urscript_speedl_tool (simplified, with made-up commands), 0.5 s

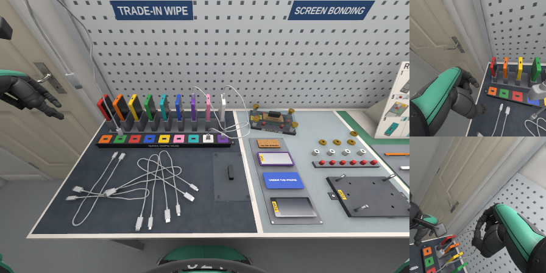R -265 14 326, -32 90 30, -65 -44 62, 0, tips 18 38 107, 19 51 108, 6 45 64, -10 42 57, -22 41 52. L -383 239 311, 22 96 18, 61 0 -79, 26, tips 15 -19 124, 15 -76 125, 6 -44 75, -10 -40 66, -21 -39 60. Base. Head 0 43. Camera 489, 0 74 67, 100 0 0

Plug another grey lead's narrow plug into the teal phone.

right: speedl(in_tool([-0.129, 0.077, -0.046, -0.21, -0.05, 0.12]), a=5)
right: rq_move(255)
right: set_thumb([0.000, 0.000, 0.000])
right: set_index([0.000, 0.000, 0.000])
right: set_middle([0.000, 0.000, 0.000])
right: set_ring([0.000, 0.000, 0.000])
right: set_little([0.000, 0.000, 0.000])
left: speedl(in_tool([0.158, 0.098, 0.057, 0.03, 0.00, -0.05]), a=5)
left: rq_move(185)
left: set_thumb([0.000, 0.000, 0.000])
left: set_index([0.000, 0.000, 0.000])
left: set_middle([0.000, 0.000, 0.000])
left: set_ring([0.000, 0.000, 0.000])
left: set_little([0.000, 0.000, 0.000])
set_base([0.000, 0.000, 0.000])
set_head([0.00, 0.00])
